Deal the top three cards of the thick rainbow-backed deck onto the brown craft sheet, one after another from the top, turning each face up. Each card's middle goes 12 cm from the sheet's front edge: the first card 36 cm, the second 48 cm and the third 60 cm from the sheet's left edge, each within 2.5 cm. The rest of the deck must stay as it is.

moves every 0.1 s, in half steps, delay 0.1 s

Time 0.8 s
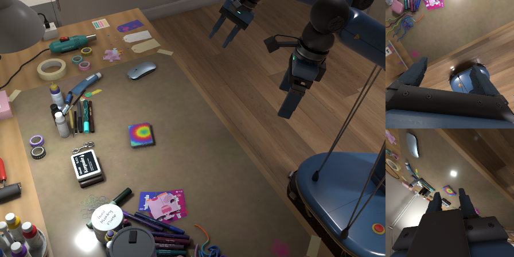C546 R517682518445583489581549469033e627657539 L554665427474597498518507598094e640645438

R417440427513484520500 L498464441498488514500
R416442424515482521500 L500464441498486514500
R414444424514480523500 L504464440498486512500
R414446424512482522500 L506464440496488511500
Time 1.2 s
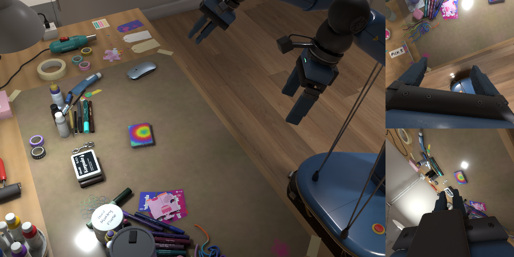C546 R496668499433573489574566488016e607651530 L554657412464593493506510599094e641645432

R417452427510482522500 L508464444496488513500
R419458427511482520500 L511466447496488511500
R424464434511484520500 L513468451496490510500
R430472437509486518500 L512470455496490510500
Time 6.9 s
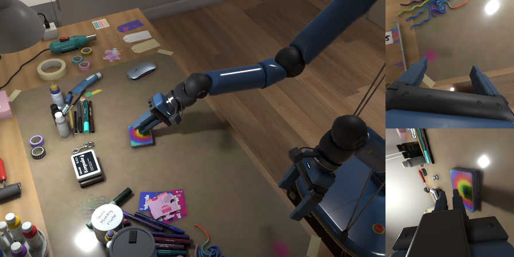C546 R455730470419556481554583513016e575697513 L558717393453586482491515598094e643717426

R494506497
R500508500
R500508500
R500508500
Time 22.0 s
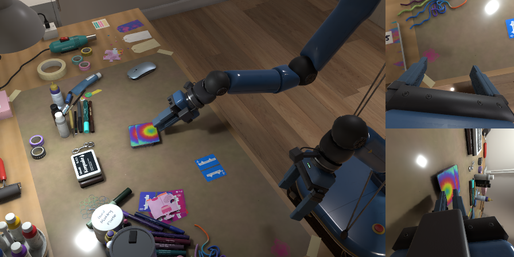C546 R473732475420556481445417487016e592713519 L559717393453586482491515598094e643717426

R498520500
R490516498
R484506497
R482500497
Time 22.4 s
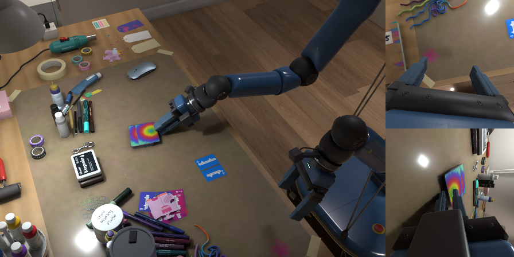C546 R471735475420556481446417487016e591713519 L559717393453586482491515598094e643717426

R486498498
R496500499
hold
hold
R500498500500500500484
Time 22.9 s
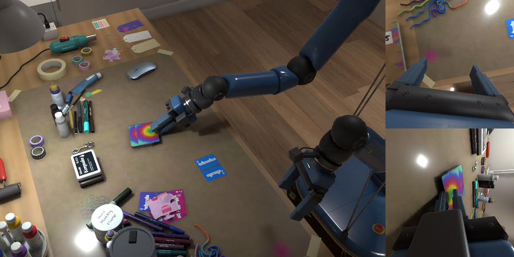C546 R469735475419556481446417487016e589711518 L559717393453586482491515598094e643717426

hold
hold
hold
hold
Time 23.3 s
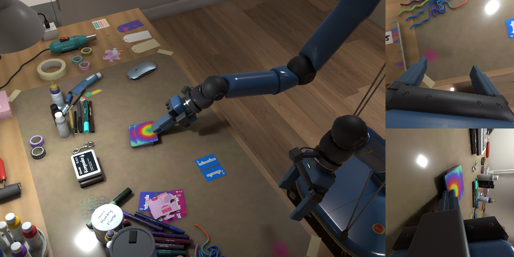C546 R469735475419556481446417487002e589711518 L559717393453586482491515598094e643717426

hold
hold
hold
R500496500
R498484500
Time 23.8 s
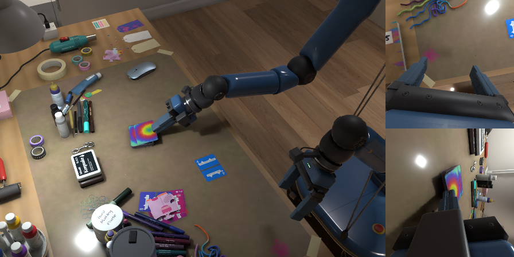C546 R469734475419555480447416487002e589711518 L559717393453586482491515598094e643717426

R492474497
R489466496
R492460499
R498454500498502498500
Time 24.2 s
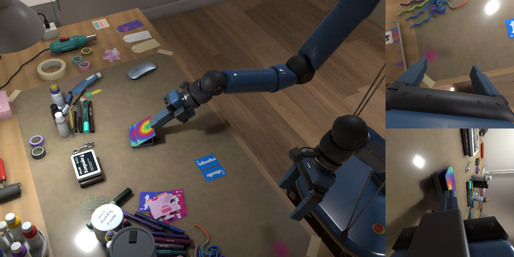C546 R468728474419555481446417487000e587710517 L559717393453586482491515598094e643717426

R504458499483510495500
R513472498467520490500
R516478499454528486500
R521478496446534484500
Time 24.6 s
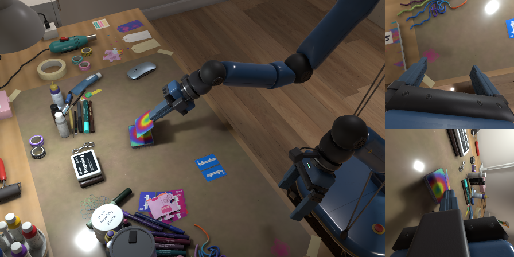C546 R469720474420556480442418502000e586709517 L559717393453586482491515598094e643717426

R527480497440540481500
R534482494435542478500
R540486495429546477500
R546490494425550475500
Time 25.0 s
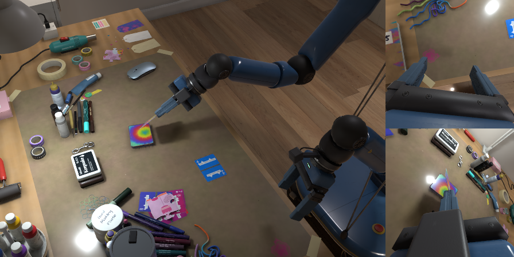C546 R474716473422558477440440553000e588710517 L559717393453586482491515598094e643717426

R548496492424552472500
R550504491422554472500
R552510493422554470500
R552514493422554470500
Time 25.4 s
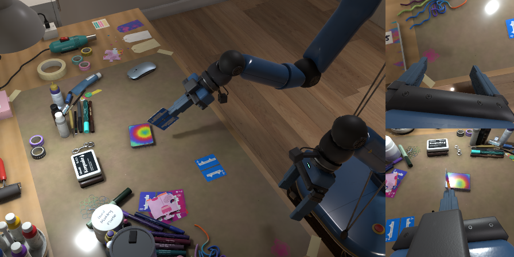C546 R487716471424559473469503595000e597716519 L559717393453586482491515598094e643717426

R548520494424554470500
R544524493428552469500
R538526494432550470500
R531526495436548471500
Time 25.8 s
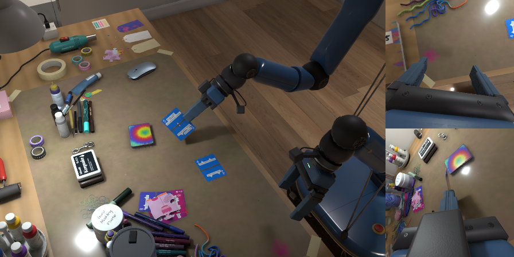C546 R497720470426560470513557581000e604721522 L559717393453586482491515598094e643717426

R525526496442544474500
R519524497447540477500
R513522496455534478500
R509520497465526482500
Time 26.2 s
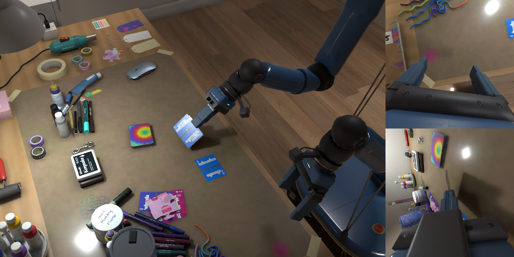C546 R502726469428561468547578541000e608723523 L559717393453586482491515598094e643717426

R504516499479514490500
R502514500
R502510502
R504508503500500500500
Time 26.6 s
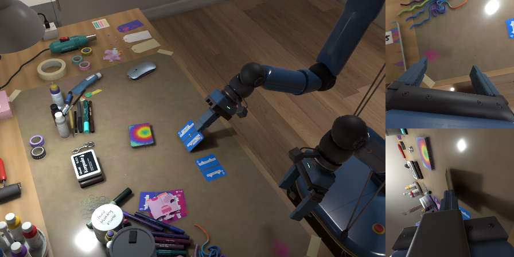C546 R503729469429562466556579526000e609723524 L559717393453586482491515598094e643717426

hold
hold
hold
R500500500500500500516
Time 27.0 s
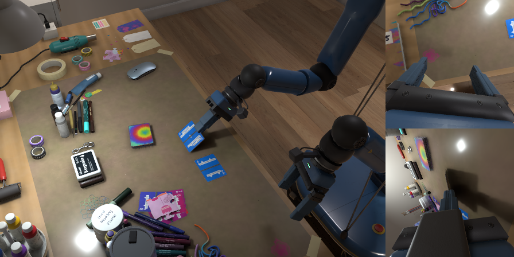C546 R503730469429561466555579526000e610724525 L559717393453586482491515598094e643717426

hold
hold
hold
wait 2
R502504500
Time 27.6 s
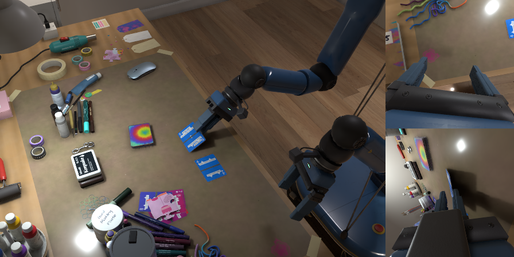C546 R503730469429561466556579526016e610724525 L559717393453586482491515598094e643717426

R506514503
R508520503
R508520503
R511516504
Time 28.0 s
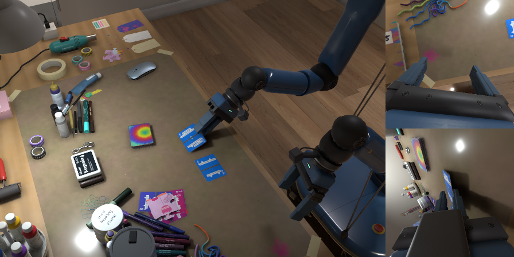C546 R504733469429561466556579526016e612724525 L559717393453586482491515598094e643717426

R517508507
R519496509
R517486509
R505476507500502500500
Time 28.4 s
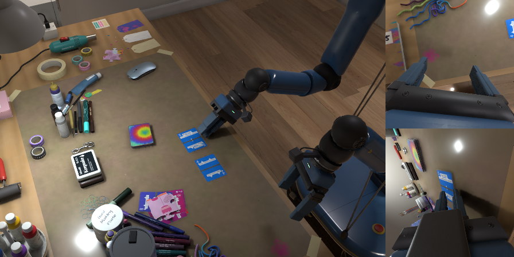C546 R507735471429561466555579526016e615725527 L559717393453586482491515598094e643717426

R485462503500506502500
R459460503500508502500
R430468504499510504500
R410480504497512504500
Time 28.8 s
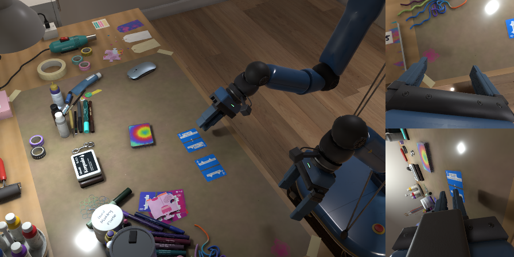C546 R502727472426560469556580524016e608723524 L559717393453586482491515598094e643717426

R402490505497514504500
R401496507499514504500
R405502508499512504500
R416504506499510504500
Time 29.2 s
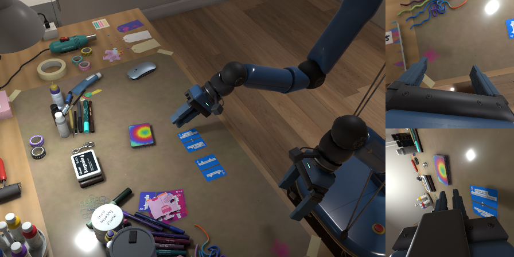C546 R480725473422558476555582517016e593714519 L559717393453586482491515598094e643717426

R430504504499510504500
R453502504
R479500502500502502500
hold
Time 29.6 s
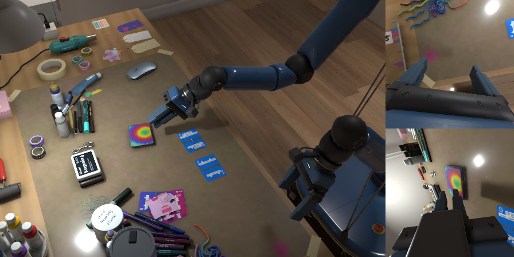C546 R467726474420556480555583514016e586709517 L558717393453586482491515598094e643717426

hold
hold
hold
R475504492
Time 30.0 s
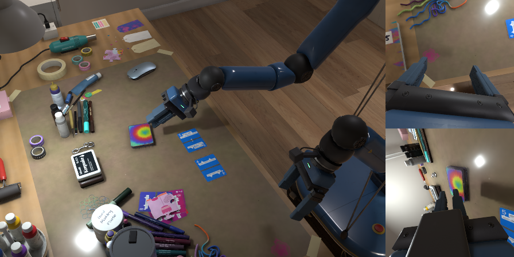C546 R467726474420556480554583513016e586709517 L559717393453586482491515598094e643717426

R450510485
R444514482
R452518483
R469518491
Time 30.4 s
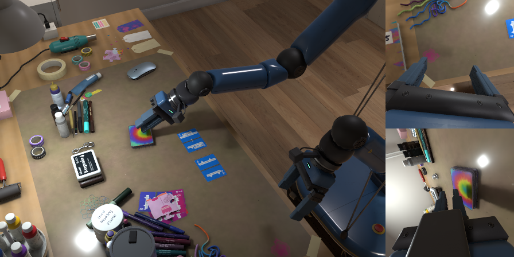C546 R456729470420556480554583513016e577699514 L558717393453586482491515598094e643717426

R485516495
R494512499
R500508500
R504504501
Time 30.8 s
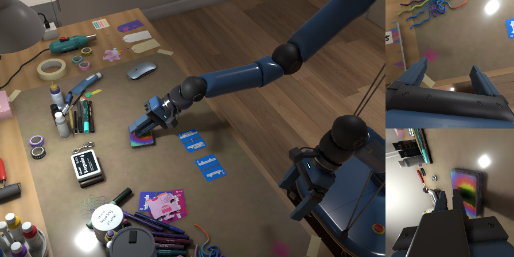C546 R454732470419556480554583513016e575696513 L559717393453586482491515598094e643717426

R508502501
R512500502
R513500504
R513500504
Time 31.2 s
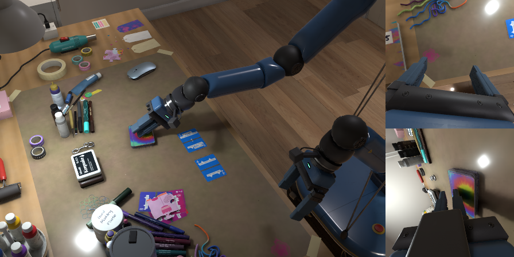C546 R456732470419556480554583513016e577699514 L559717393453586482491515598094e643717426

R515502505
R516500503
R514500502
R512500502
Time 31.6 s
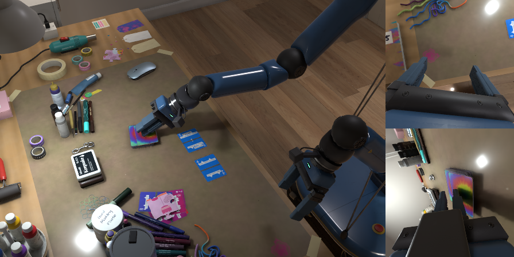C546 R459732471419556480554583513016e579702514 L559717393453586482491515598094e643717426

R510502502
hold
hold
hold
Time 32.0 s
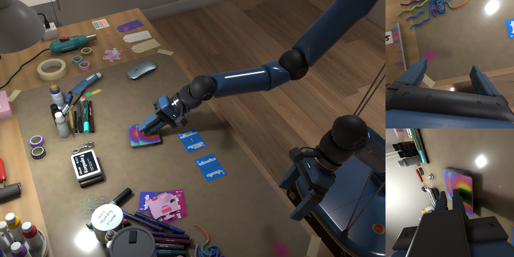C546 R461732471419556480554583513016e581704515 L559717393453586482491515598094e643717426

R500496502
R504490503
R523486506
R547488510
R558498514
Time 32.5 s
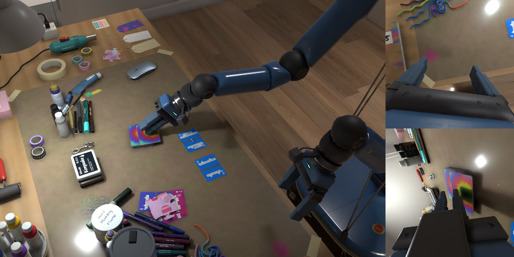C546 R464731472420556480554583513016e586708517 L558717393453587482491515598094e643717426

R554504514
R535514508
R513522504
R498520500
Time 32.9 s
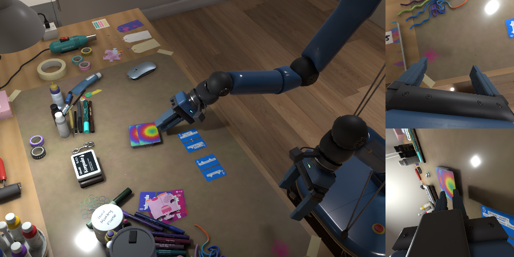C546 R474732475419556480554583513016e593714519 L559717393453586482491515598094e643717426

R490516498
R484506497
R484500497
R488498498
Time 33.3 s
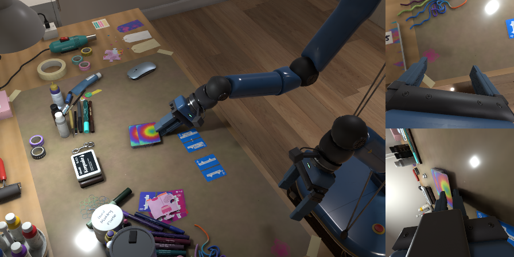C546 R472735474420556480554583514016e591712518 L559717393453586482491515598094e643717426

hold
hold
hold
R502500500500500500484
hold
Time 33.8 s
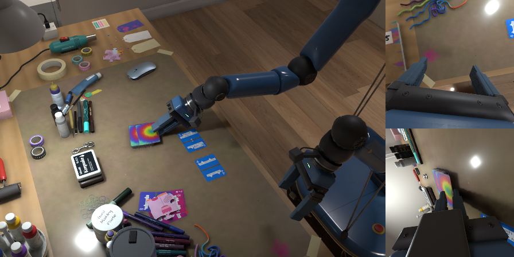C546 R471735474420556480554583513016e590712518 L559717393453586482491515598094e643717426

hold
hold
hold
hold
